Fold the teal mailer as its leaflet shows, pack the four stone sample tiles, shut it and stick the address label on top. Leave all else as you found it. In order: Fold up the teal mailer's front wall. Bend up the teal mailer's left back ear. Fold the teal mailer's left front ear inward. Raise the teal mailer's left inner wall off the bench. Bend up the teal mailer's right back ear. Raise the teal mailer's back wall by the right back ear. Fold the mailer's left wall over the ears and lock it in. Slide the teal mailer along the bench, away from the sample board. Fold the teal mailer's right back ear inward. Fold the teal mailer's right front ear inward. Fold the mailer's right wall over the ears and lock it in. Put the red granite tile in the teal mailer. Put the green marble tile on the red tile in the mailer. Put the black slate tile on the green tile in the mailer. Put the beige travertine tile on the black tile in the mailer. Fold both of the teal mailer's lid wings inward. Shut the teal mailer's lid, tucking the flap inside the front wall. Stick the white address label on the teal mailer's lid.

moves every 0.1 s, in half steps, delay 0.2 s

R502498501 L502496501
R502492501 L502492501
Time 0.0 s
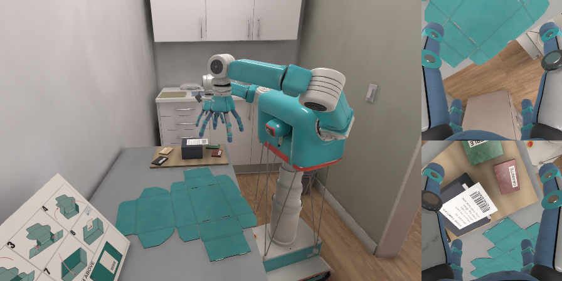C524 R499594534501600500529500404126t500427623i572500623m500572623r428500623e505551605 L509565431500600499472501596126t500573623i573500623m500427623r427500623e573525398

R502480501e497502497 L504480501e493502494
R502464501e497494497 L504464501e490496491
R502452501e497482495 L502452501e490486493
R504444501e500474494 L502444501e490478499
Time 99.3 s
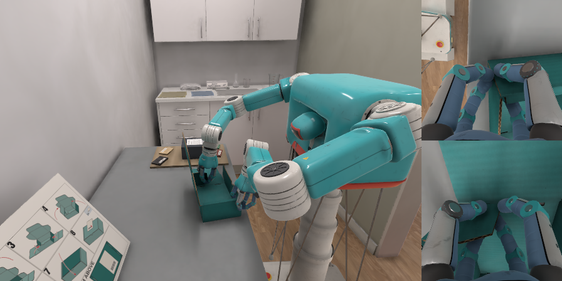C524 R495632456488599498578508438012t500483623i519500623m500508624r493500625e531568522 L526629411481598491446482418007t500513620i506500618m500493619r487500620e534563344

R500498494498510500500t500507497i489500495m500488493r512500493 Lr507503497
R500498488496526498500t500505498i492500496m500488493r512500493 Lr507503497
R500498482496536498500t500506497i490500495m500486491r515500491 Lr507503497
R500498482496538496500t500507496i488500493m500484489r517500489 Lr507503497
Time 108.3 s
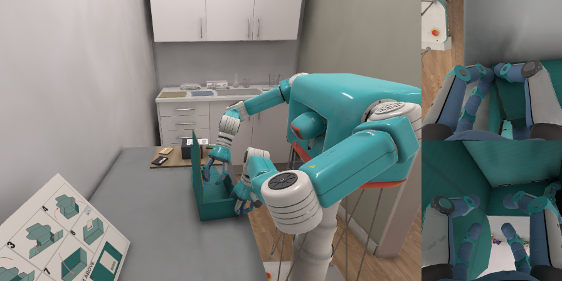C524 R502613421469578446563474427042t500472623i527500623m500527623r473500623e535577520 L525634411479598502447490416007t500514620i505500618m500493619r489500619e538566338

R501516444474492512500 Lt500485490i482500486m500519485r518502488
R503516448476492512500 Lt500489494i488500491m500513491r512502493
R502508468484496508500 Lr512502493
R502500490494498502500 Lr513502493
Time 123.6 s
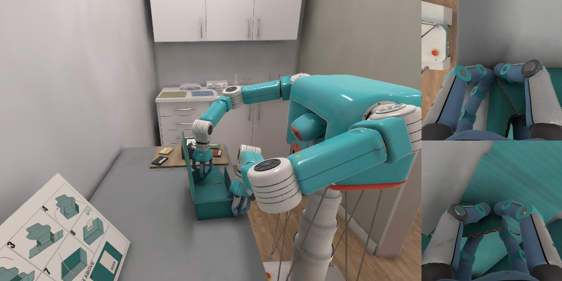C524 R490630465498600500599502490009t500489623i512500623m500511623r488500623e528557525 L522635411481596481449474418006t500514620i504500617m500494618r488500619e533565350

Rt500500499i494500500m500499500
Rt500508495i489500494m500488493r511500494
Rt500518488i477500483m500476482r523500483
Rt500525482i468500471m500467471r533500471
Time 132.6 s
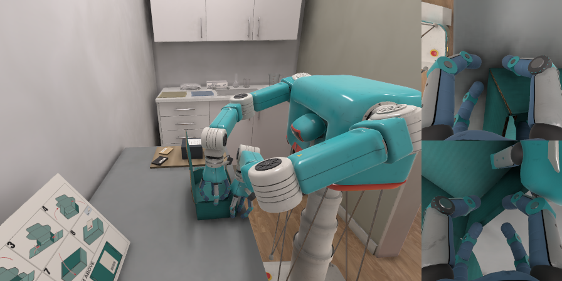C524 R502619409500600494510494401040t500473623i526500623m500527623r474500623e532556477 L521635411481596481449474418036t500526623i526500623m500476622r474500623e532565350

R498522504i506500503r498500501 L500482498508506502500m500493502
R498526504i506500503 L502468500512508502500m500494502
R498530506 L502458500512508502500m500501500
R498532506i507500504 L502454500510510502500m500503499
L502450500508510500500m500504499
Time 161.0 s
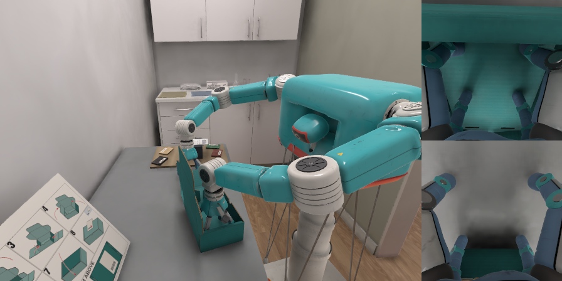C524 R477635466504599486589490456105t500440623i560500623m500559623r441500623e513559528 L501636394500600501456501410085t500550623i548500623m500451623r450500623e551562345

R511502466500500500500i498500500m500498500r502500500
R509494475485500494500t500501500i499500500m500499500r500500501 Lr510500500
R505486483472500490500t500503500i497500500m500498500r502500500 Li488500501
R502484486466500489500t500504501i493500501m500494501r507500501 Lm500500501
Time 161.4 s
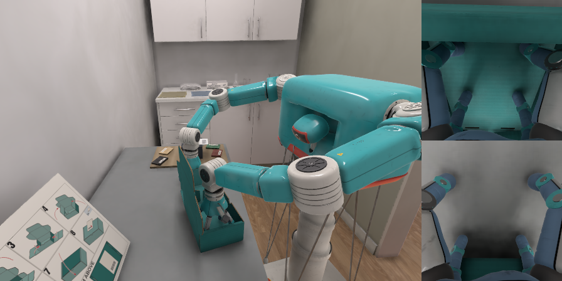C524 R480637457502600493589495455104t500440623i559500623m500558623r442500623e511560522 L501636394500600500456500410085t500550623i549500623m500451623r450500623e551562345

R502486486464500488500t500509501i486500501m500487501r515500501 Li489500501r510500501
R505488483462498488500t500516500i476500500m500476499r524500499 Lr510500501
R506488479462498488500t500516499i477500498m500477498r523500498
R506490477462500486500t500497499i506500499m500508499r492500499 L504524499
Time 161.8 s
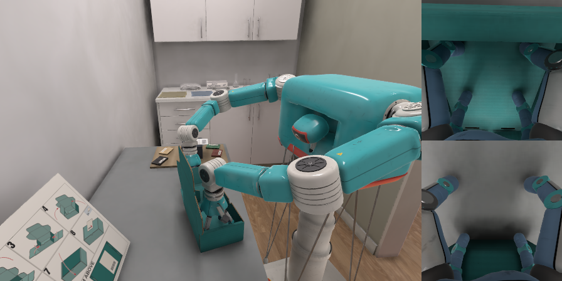C524 R481634454510594468588477459089t500447624i550500624m500549624r451500624e514564529 L501636395500600500456501410085t500550623i549500623m500451623r450500623e551562345

R507490473464500486500t500493500i512500500m500513500r484500500
R510488472464500488500t500493500m500517500r480500500
R509486467464500488500t500502500i502500500m500507500r490500499 Lm500499500
R509484465468500489500m500500499e512530495 Li489500500
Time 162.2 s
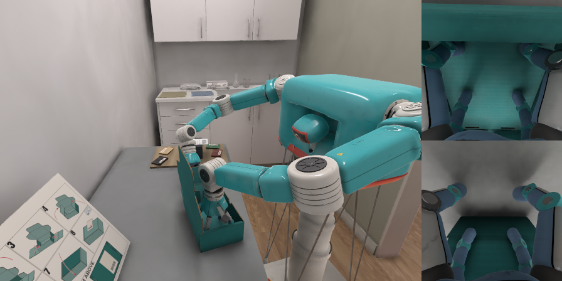C524 R483631448519581444585458468083t500450623i547500623m500546623r454500623e518572532 L501636395500600500456501410085t500550623i549500623m500451623r451500623e551562345

R508478461472500490500m500497500r497500499e506520491
R507470458477500492500r499500500
R508468456485500496500 Li490500500
R509470453492500498500r502500500
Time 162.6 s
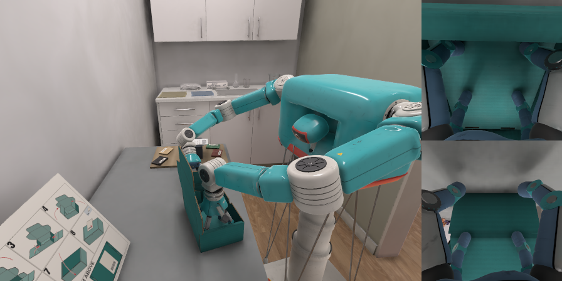C524 R485627439524564427581445479082t500453623i547500623m500548623r449500623e519577530 L501636395500600500456500410085t500550623i549500623m500451623r451500623e551562345

R512476449r504500500 Lm500499500
R511488453508500502500r505500500
R511498459519500507500 Li490500501
R508502469528500510500
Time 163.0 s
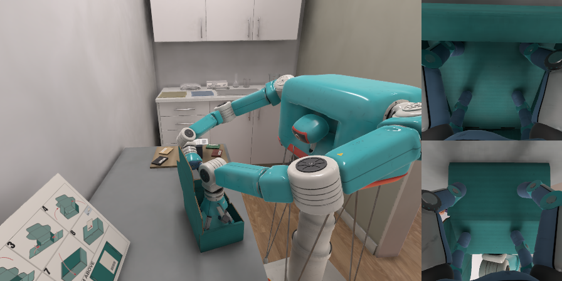C524 R487621429525560424580443482080t500453623i547500623m500547623r450500623e517576525 L501636395500600501456500410085t500550623i549500623m500451623r451500623e551562345

R505506481534500511500 Lm500499500
R503506488536500512500
R503506490538502512500e478450459
R503508488538502512500e480452451
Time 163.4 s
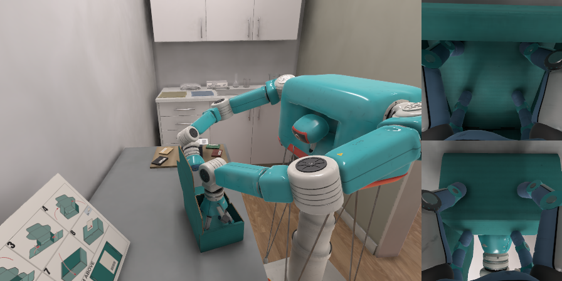C524 R489622424521576438584454472081t500453623i547500623m500547623r453500623e513568518 L501636395500600500456500410085t500550623i549500623m500451623r451500623e551562345

R503508488538500512500e485458446
R501510490538500512500m500499501
R500508492536500512500
R502506494525500509500
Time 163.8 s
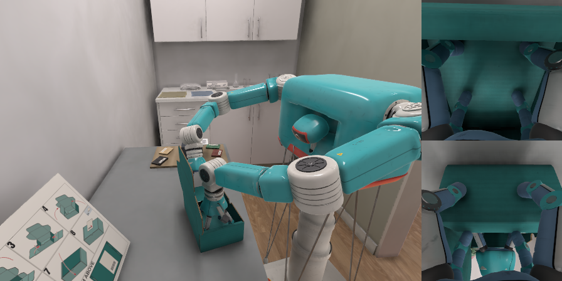C524 R490624423513592462588472461081t500453623i547500623m500548623r453500623e509558507 L501636395500600500456500410085t500550623i549500623m500451623r451500623e551562345

R501502496513500506500m500498500
hold
Lm500499501r508500501
R498500499
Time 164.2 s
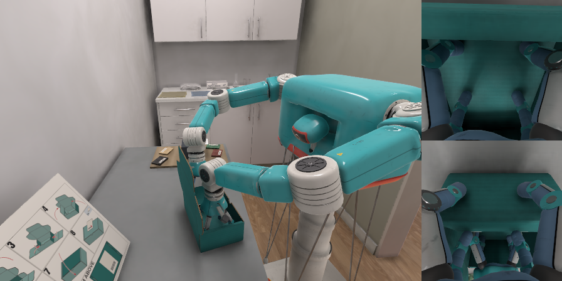C524 R490625422507597477589483457081t500453623i547500623m500547624r453500623e509556501 L501636395500600500456500410085t500550623i549500623m500451623r451500623e551562345

hold
R498502499502500501500t500503500i497500500m500496500r503500501
R496506499514500504500t500505499i492500499m500492499r508500499
R495508497523502508500t500512498i482500497m500482497r518500497 Li489500501
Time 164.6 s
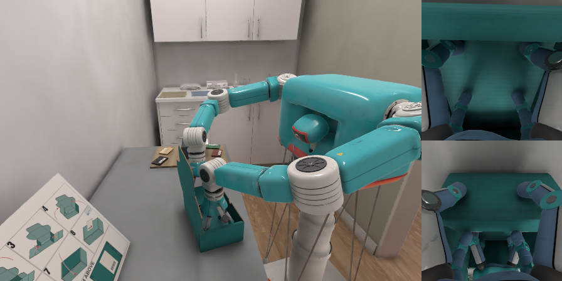C524 R490625422507597477589483457080t500454623i546500623m500547623r453500623e509556500 L501636395500600501456500410085t500550623i549500623m500451623r451500623e551562345

R495508497527502509500t500521495i470500492m500470492r530500492
R497508497523500508500t500526492i463500486m500464487r535500487
R497506497517500507500t500517495i473500491m500481494r519500494
R500504492512500503500t500509498i484500495m500495499r506500499 Lm500498500r507500500
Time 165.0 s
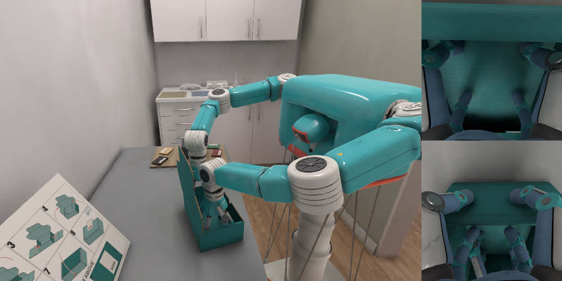C524 R488627423501600495589497455039t500470620i530500621m500522618r478500618e510554492 L501636395500600500456500410085t500550623i549500623m500451623r451500623e551562345

R503502490508500502500t500498501i499500500m500508504r492500504
R502504492508498502500t500497501i503500501
R502506494508498502500r493500503
R501506498508500502500t500495503i503500503m500508505r491500506
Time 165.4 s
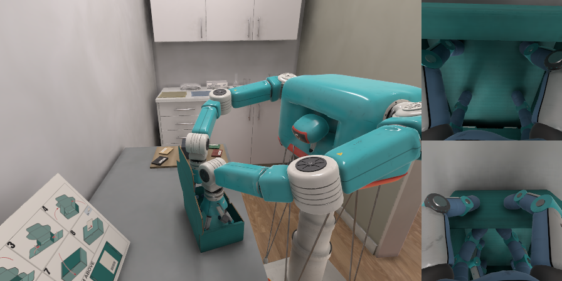C524 R488628424499600503589503455036t500471620i529500621m500520618r480500618e511553487 L501636395500600500456500410085t500550623i549500623m500451623r451500623e551562345

R500506500506500502500t500503501i492500500m500497502r502500502
R499506502506500502500t500512497i480500494m500484495r515500495
R497506503i481500493m500483494
R497504503504500501500t500512496i480500493m500483493r517500493 Lr507500501
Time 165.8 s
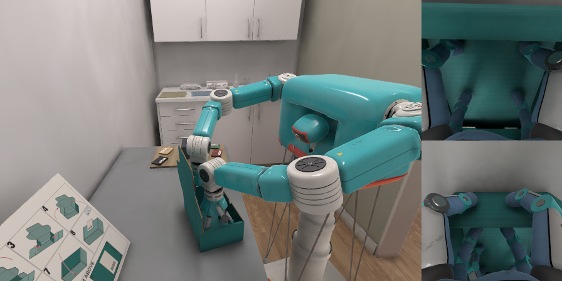C524 R488629424497600508589506456038t500471622i528500622m500523621r477500621e511553485 L501636395500600500456500410085t500550623i549500623m500451623r451500623e551562346

R497504503504500501500t500511497i481500493
R498504501504500501500t500511496i481500492m500485493 Li489500500
R497504503t500511496i481500492m500485493r514500494
R497506503i480500491m500485492r515500493
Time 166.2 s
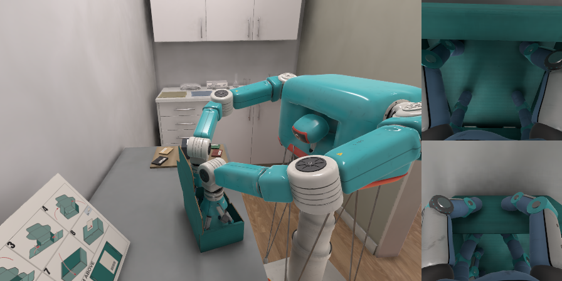C524 R488630424496599511589508456027t500476621i524500621m500517620r483500619e512554484 L501636395500600500456500410086t500550623i549500623m500451623r451500623e551562346

Rt500511495i480500490m500484491r515500492 Li490500500r506500501
R497504503496500499500t500511495i480500490m500484491r516500491
R497504503492500498500i480500490m500483490r516500491
R495504505488500497500t500511495i479500490m501482490r517500490
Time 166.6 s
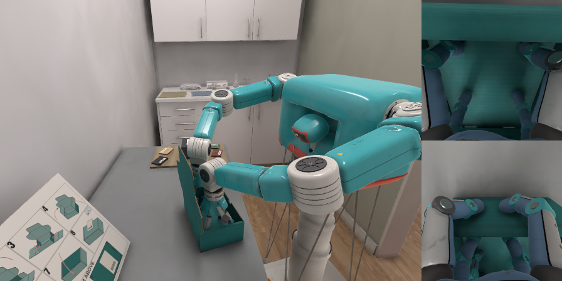C524 R488630425496599510589508456023t500479620i521500620m500515619r485500619e511554485 L501636395500600501456500410086t500550623i549500623m500451623r451500623e551562345

R495504503489500495500t500511495i479500489m501482489r518500489
R495504505489500495500m501481488e495500519
R495504505488502497500t500511494i478500487m500480486r520500486 Li490500501
R495504505490502497500t500512494i478500487m500479486r521500486
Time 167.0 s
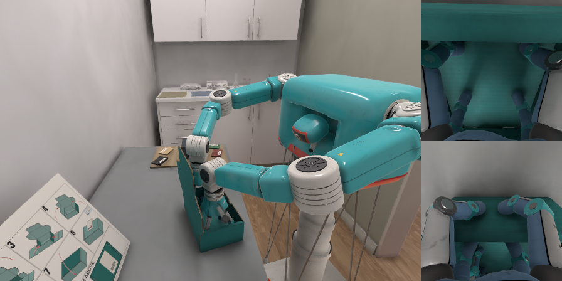C524 R488630425500600502590501456020t500481619i519500619m500514619r486500619e510554489 L501636395500600501456500410086t500550623i549500623m500451623r451500623e551562345

R495502503494500498500t500512494i477500487m500478485r521500485
hold
hold
Rt500509495i480500488m500480486r519500486
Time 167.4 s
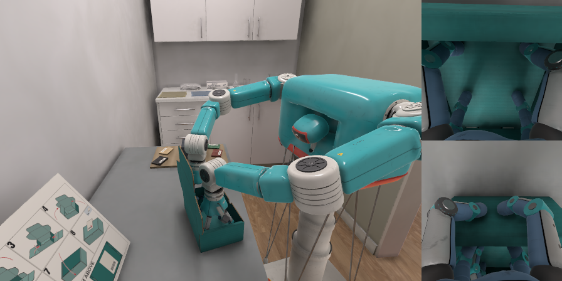C524 R488630425501600497590498456017t500483618i518500619m500514619r486500619e510555492 L501636395500600501456500410086t500550623i549500623m500451623r451500623e551562345

Rt500508496i481500490m500481488r518500488
R496498501498502508500t500507496i482500490m500482488
R494492500494502523500m500483489r517500489
R494484500491502535500t500507497i483500491 Lm500499500
R492478500489502541500
R490474499489502541500t500506497m500484490r515500490
